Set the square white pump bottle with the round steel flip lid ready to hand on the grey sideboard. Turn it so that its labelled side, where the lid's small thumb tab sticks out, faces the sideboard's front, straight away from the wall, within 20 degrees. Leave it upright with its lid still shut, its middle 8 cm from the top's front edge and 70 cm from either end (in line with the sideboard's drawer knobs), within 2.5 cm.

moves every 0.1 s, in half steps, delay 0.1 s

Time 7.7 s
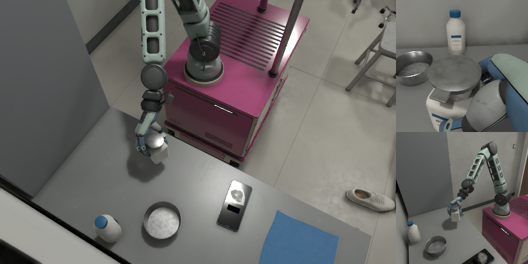C560 R470715362545576453428500431051t512509605i518571605m503572605r489572602l477568591e468626492

R509514513500464500500t501523496m500494499
R509520513500466500500r500496500
R509528511500466500500t501522496i500488499
R507534509500472500500
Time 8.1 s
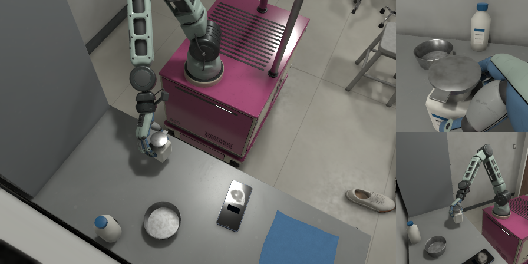C560 R472720365556576466448500414051t512508605i518572605m503572605r489572602l477568591e457631492

R507538507500484500500
R503532506t502524496i499487499
R502518504
R502506502
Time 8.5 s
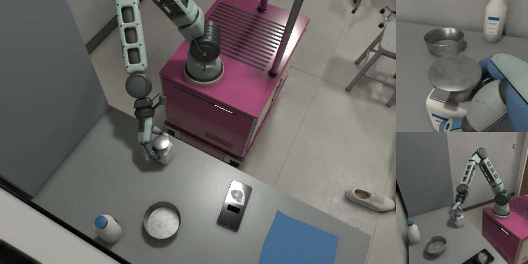C560 R472728366558576470455500411051t512508604i517572605m503572605r489572602l477568591e447637491

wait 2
R502498500t501518498i500490500m500495500r500497500
Rt500506500i500497500m500498500r500499500
Rt500499500i500501500m500501500r500501500l500501500
Rt500498500i500502500m500502500r500502500l500503500
Rt500498500i500504500m500504500r500504500l500504500
